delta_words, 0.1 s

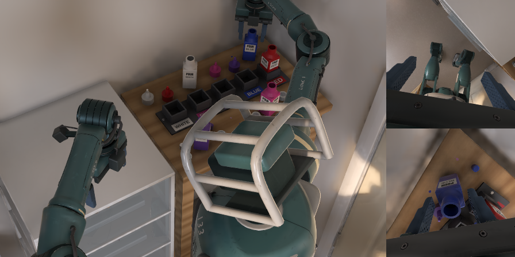R 220 1249 1428, 2 100 0, 99 -1 -15, 56. L -152 1062 741, 0 100 0, 45 0 89, 110. Base. Camera 1336, 2 77 64, 100 -3 0

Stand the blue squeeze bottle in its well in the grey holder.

R right 1 down 17 away 1 tipaway 0 L right 0 B500500500
